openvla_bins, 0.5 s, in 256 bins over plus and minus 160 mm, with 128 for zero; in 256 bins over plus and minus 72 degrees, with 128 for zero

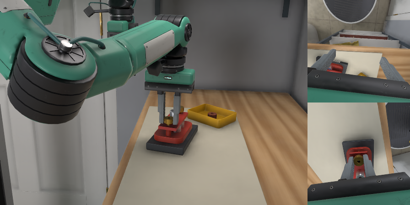R 37 38 828, -1 95 31, -97 -9 23, 23. L -91 -115 987, -1 95 31, 23 -30 93, 110. Camera 382, 1 -95 -31

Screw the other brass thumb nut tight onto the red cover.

128 128 128 128 128 128 78 128 128 128 128 128 128 255
